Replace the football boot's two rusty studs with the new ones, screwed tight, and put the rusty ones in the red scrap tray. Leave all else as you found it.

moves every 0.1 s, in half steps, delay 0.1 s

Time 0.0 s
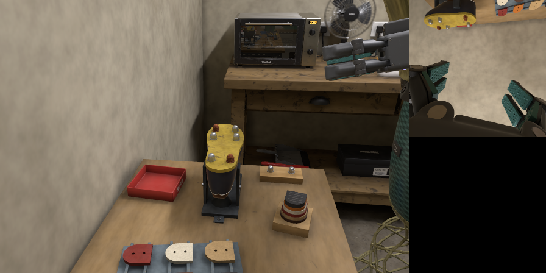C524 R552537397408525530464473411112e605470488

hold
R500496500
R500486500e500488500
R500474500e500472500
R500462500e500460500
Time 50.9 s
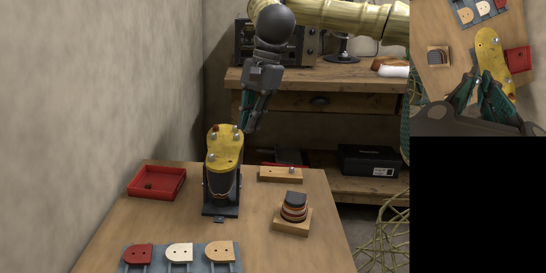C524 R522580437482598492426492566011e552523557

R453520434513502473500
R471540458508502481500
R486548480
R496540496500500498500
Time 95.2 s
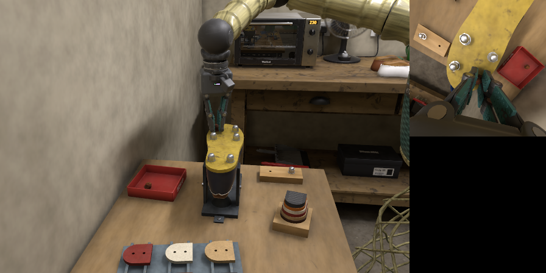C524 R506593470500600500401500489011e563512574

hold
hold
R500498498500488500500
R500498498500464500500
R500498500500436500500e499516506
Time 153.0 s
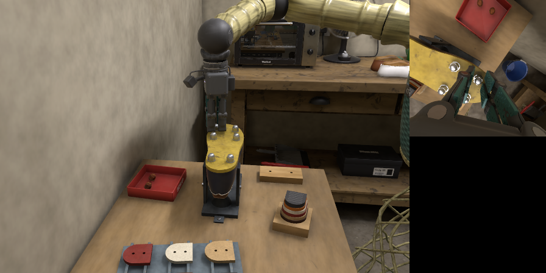C524 R506592470500600500473500596024e562524576

R500500500500426500500
R500500500500456500500
R500500498500484500500
hold
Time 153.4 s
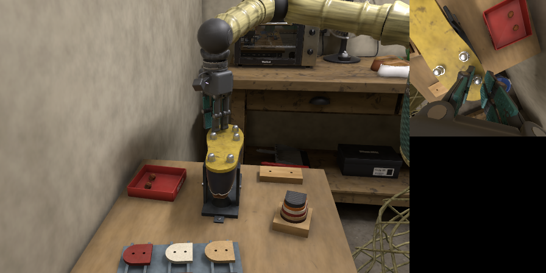C524 R506592470500600500441500581024e562525576

hold
R500500500500500500476
hold
hold
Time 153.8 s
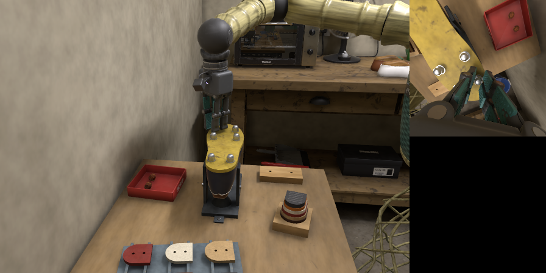C524 R506592470500600500441500581011e562525576

hold
R500498498500502500500
R500498498500522500500
R500498498500548500500
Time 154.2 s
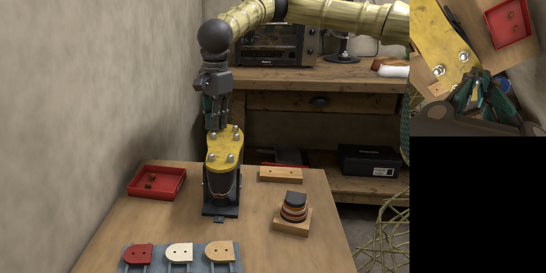C524 R506593470500600500446500584011e562525576

R500498498500574500500e502496502
R500500498500594500500
R500500498500602500500
R500498498502604500500e500490498
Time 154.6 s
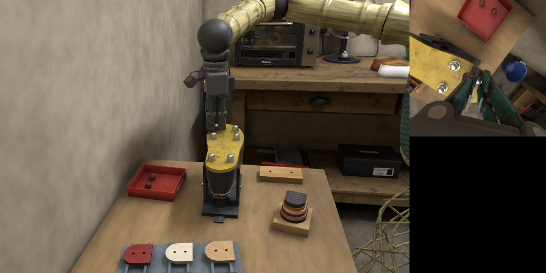C524 R506593470500600500508500600011e562523576

R500498498502606500500
R500498498500606500500
R500498498500604500500
R500498498500606500500e500490498
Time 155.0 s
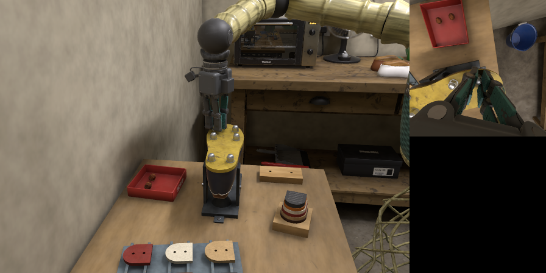C524 R506593470500600500582500557011e562520576

R500498498500606500500
R500498498500606500500
R500498498500604500500e500488496
R500498498500604500500
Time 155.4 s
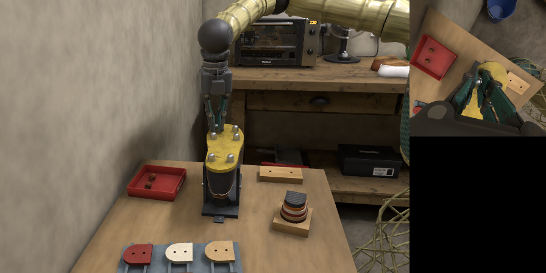C524 R506593470500600499598500482011e563518575

R500498498500606500500
R500498498502606500500e500486496
R500498498500604500500
R500498498500606500500
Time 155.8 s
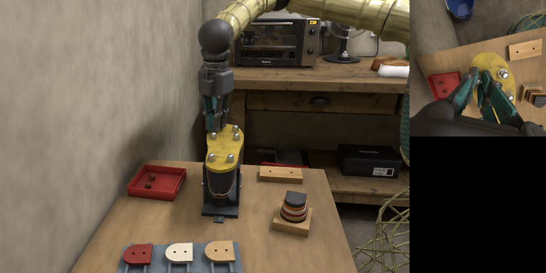C524 R506593470500600500557500418011e563514575

R500498498500606500500
R500498498500606500500e501482494
R500498498500606500500
R500498498500604500500
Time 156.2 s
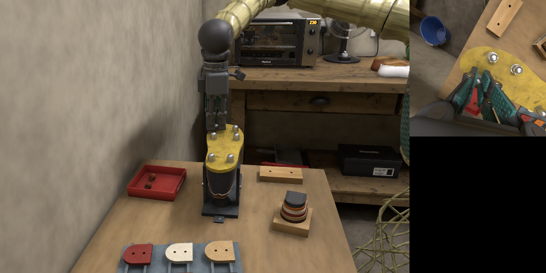C524 R506593470500600500491500400011e563510573

R500498498502604500500e501482492
R500498498502606500500
R500498498500606500500
R500498498500604500500
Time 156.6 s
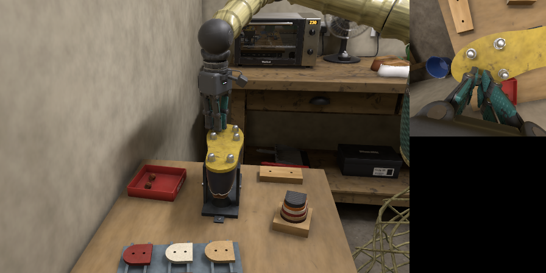C524 R506593470500600500418500443011e564505572

R500498498500594500500e501480490
R500498498500578500500
R500498498500552500500
R500498498500522500500
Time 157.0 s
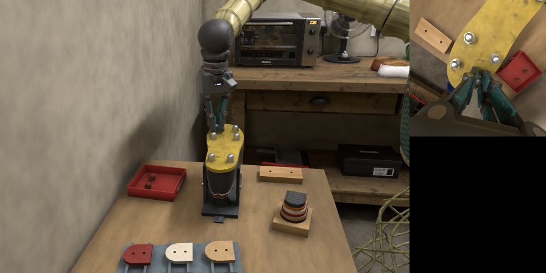C524 R506593470500600500401500489011e564501570

hold
R500498498500500500500
hold
R500498498500500500513
R500498498500494500500
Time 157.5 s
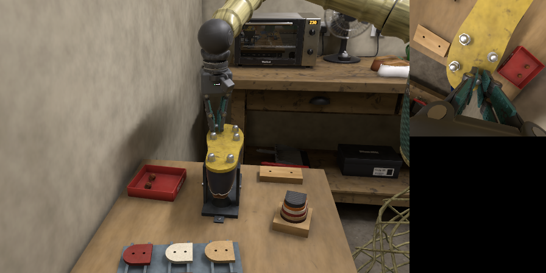C524 R506593470500600500401500490019e564501570

R500496498500486500500
R500500500500474500500
R500502500500464500500
R500502500500442500500e497522508
